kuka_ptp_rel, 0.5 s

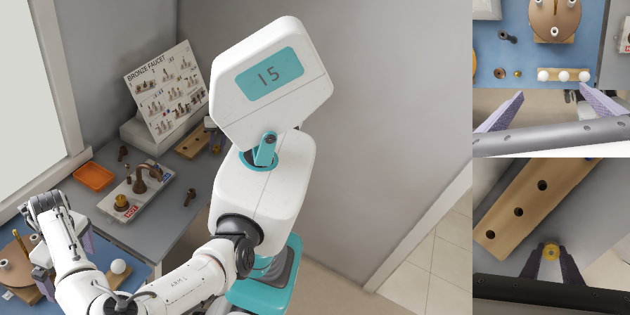R joints 105 95 -126 118 -101 72 -93, 310 -450 31, 0 0 -100, -89 -46 0, 36. L joints -32 121 35 111 114 -80 37, 404 338 231, 0 0 -100, 0 -100 0, 128. Torso joints 354. Base. Camera -3 649 1087, 14 -71 -69, -94 -32 14

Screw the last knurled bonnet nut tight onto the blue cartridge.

R: PTP_REL {A1 0.54, A2 -19.47, A3 6.33, A4 -0.39, A5 8.48, A6 3.30, A7 -17.47}
R: GRIP(26.0)
L: PTP_REL {A1 0.03, A2 0.01, A3 0.01, A4 0.04, A5 0.01, A6 -0.01, A7 0.05}
